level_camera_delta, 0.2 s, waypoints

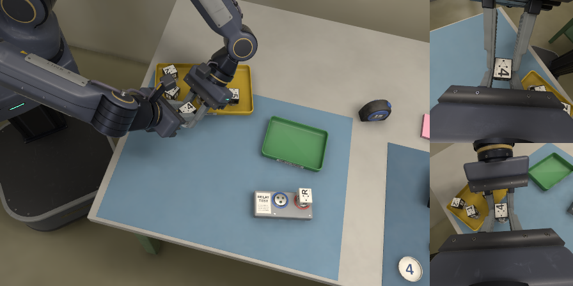R -32 745 437, 53 71 46, 66 0 -75, 29. L -25 785 443, -52 71 -48, -67 0 74, 32. Camera 865, 5 90 43, 100 -6 0

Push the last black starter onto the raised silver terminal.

R501503500500500500471 L500500500500500500469
